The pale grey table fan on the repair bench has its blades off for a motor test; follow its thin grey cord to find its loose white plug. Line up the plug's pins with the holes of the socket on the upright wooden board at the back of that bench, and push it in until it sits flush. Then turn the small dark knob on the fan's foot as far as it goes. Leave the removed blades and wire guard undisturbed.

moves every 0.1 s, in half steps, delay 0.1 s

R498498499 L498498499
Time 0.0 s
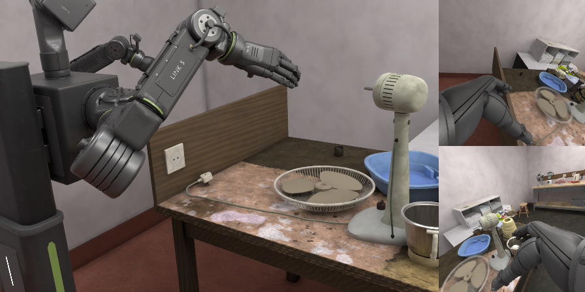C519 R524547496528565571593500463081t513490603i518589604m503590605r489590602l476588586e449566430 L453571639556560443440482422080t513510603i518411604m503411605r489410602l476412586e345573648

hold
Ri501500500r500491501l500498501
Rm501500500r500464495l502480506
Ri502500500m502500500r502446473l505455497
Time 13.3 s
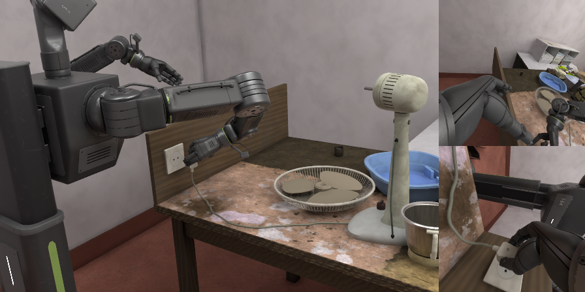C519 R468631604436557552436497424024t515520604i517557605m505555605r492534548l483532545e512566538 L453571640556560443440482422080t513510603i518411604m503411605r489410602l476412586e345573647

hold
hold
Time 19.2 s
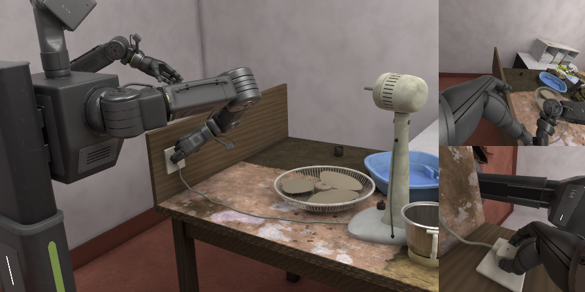C519 R457631612438560551439505421029t515517605i517560605m505558605r492534548l482532546e507564547 L453571640556560443440482422080t513510603i518411604m503411605r489410602l476412586e345573647

Rt499490500i501512500m500511500r500500503
R499498497t498492500i502510500r500499503 L499498497
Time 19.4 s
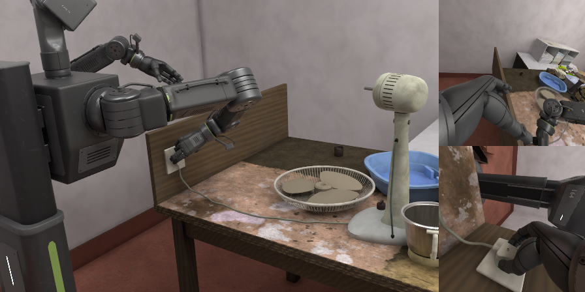C519 R457631612439561551439505421034t515515605i517563605m505560605r492534549l482532546e507564547 L453571640556560443440482422080t513510603i518411604m503411605r489410602l476412586e345573647

Rt498496500i502505500r499501504l500500501
Rt498500500i502499500r499500504l500500501
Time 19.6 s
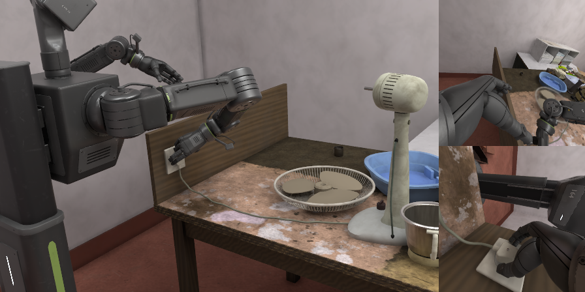C519 R457631612438561551439505421048t514509605i518571606m505568605r492534551l482532547e507564547 L453571640556560443440482422080t513510603i518411604m503411605r489410602l476412586e345573647

R499500497l500500501
R500500496r500499503l501500501
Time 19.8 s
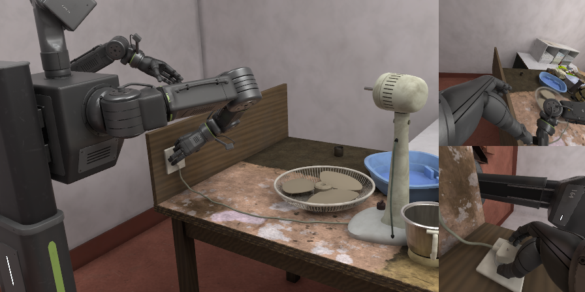C519 R457631612439561551439505421048t513509605i519570606m505569605r491534553l482532548e507564547 L453571640556560443440482422080t513510603i518411604m503411605r489410602l476412586e345573647

R509498489l501500501
R522496481
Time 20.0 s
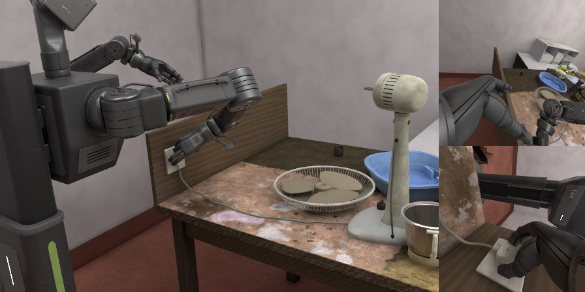C519 R457631612438561551439505421047t513509605i520569606m505569605r491534555l482532548e507564547 L453571640556560443440482422080t513510603i518411604m503411605r489410602l476412586e345573647

R535494470l500500501
R545494463500504500500
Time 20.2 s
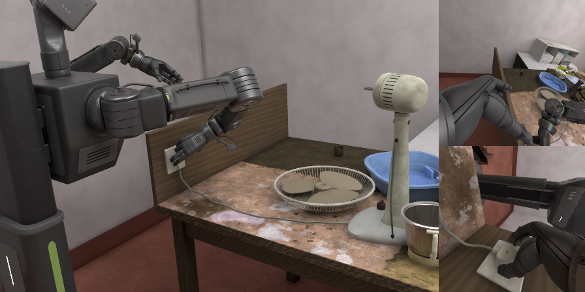C519 R459630611438560551439505421047t513509605i520569606m505569605r492534555l483532549e508564545 L453571640556560443440482422080t513510603i518411604m503411605r489410602l476412586e345573647

R562496459498514503500
R575498458497526505500l500501501
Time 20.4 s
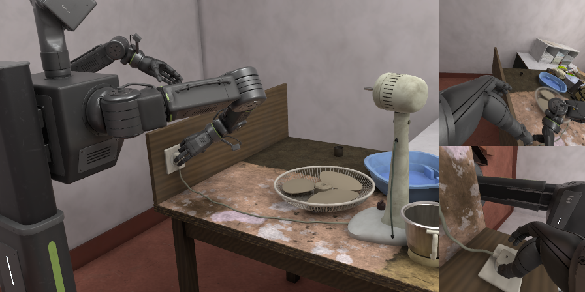C519 R463630608439560551438505421047t513509605i520569606m505569605r492534556l482532549e510564542 L453571640556560443440482422080t513510603i518411604m503411605r489410602l476412586e345573647

R582498460496536507500e530500424
R582500465495542508500e526500426
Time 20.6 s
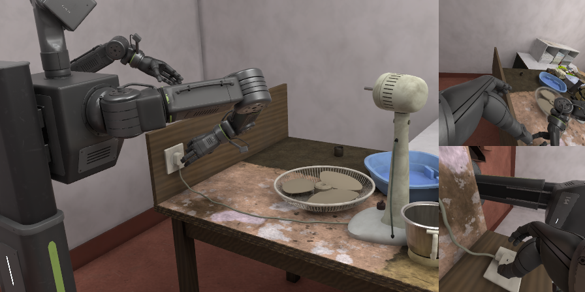C519 R470630604442560556432503427047t513509605i520569606m505569605r492534556l482532550e513564537 L453571640556560443440482422080t513510603i518411604m503411605r489410602l476412586e345573647

R580502468495546508500
R577502469495546508500
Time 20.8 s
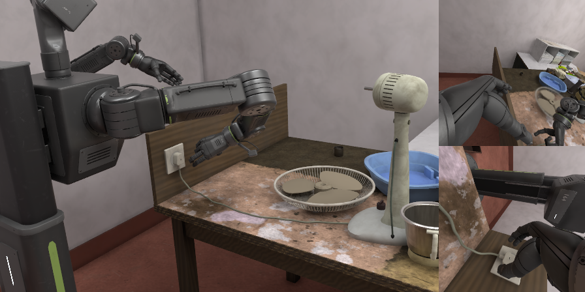C519 R477630602448560562423500436047t513509605i520569606m505569605r492534556l482533550e515563530 L453571639556560443440482422080t513510603i518411604m503411605r489410602l476412586e345573647

R576502470495546508500e516520420 Le504500500
R576502470496546510500e512524418
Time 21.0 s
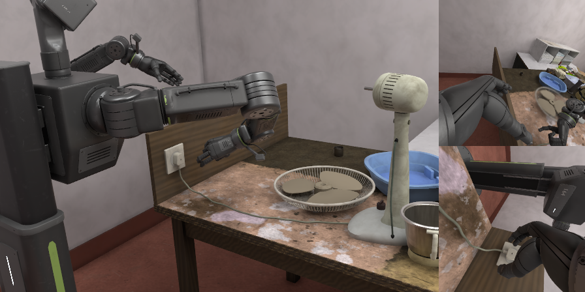C519 R484630599456559567415497447047t513509605i520569606m505569605r492534556l482533550e517564523 L453571640556560443440482422080t513510603i518411604m503411605r489410602l476412586e345573647

R576502470496548510500e508520420
R576502470496548510500e505512429
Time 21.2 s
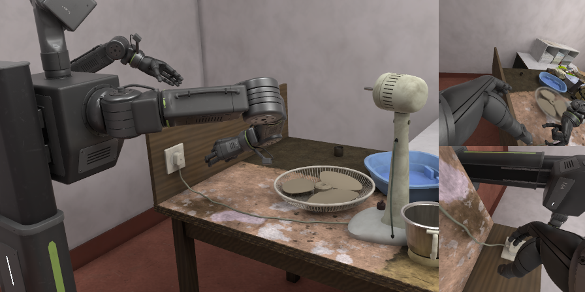C519 R491631597463559572409494459047t513509605i520569606m505569605r492534556l482533550e518566516 L453571639556560443440482422080t513510603i518411604m503411605r489410602l476412586e345573647

R575500472496548510500
R573502471497548508500
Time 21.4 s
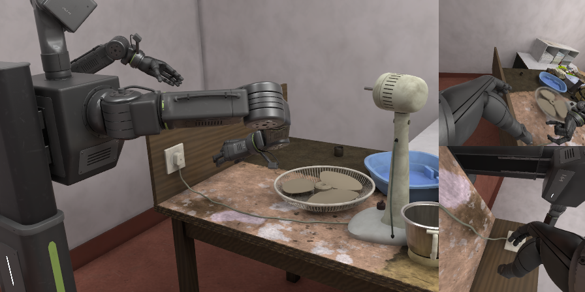C519 R498631595472559576404491472047t513509605i520569606m505569605r492534556l482533550e519567510 L453571639556560443440482422080t513510603i518411604m503411605r489410602l476412586e345573648

R574502469497548508500
R574500469497546508500
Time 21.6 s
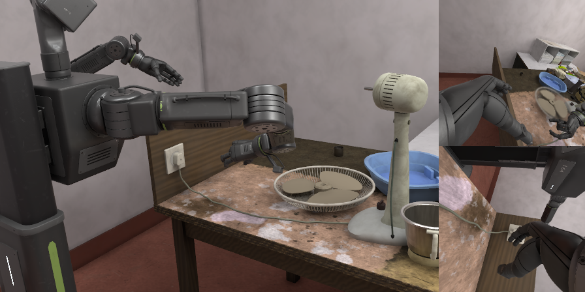C519 R504631593482559578402488486047t513509605i520569606m505569605r492534556l482533550e519568504 L453571639556560443440482422080t513510603i518411604m503411605r489410602l476412586e345573648

R574500469496546507500
R573500471497546508500
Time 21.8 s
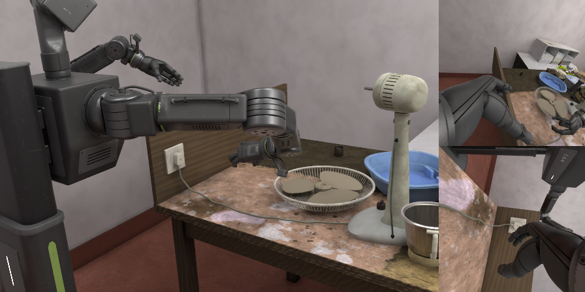C519 R511631590491560580401485499047t513509605i520569606m505569605r492534556l482533550e518568499 L453571639556560443440482422080t513510603i518411604m503411605r489410602l476412586e345573648

R573502471497548508500
R573502471497548508500
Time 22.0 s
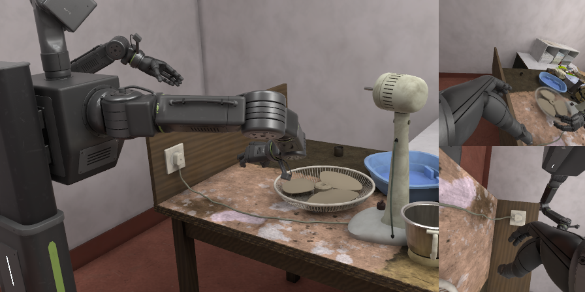C519 R518631588500560580402483513047t513509605i520569606m505569605r492534556l482533550e518569494 L453571639556560443440482422080t513510603i518411604m503411605r489410602l476412586e345573648

R575500472497548508500
R575500472498548506500
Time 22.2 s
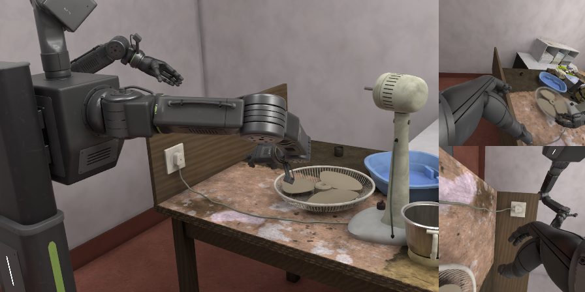C519 R525632585510561578406481527047t513509605i520569606m505569605r492534556l482533550e517569490 L453571639556560443440482422080t513510603i518411604m503411605r489410602l476412586e345573648

R574500469497548505500
R574500469496548507500e492496471
